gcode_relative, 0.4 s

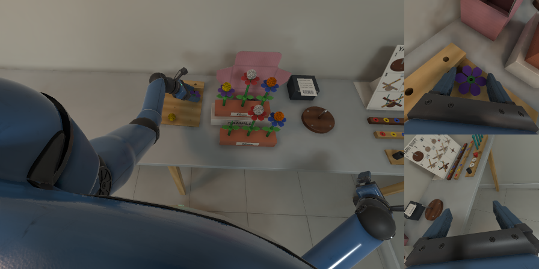R 454 -431 961, 71 -41 -57, -65 -70 -30, 94. L 696 325 836, 52 -49 -70, -68 -73 0, 69. Base. Camera 92 26 1603, 45 19 -87, 39 -92 0

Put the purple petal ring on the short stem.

T2 G91 G1 X-28.8 Y-8.0 Z53.7 A0.0 B0.0 C0.0 S65.7
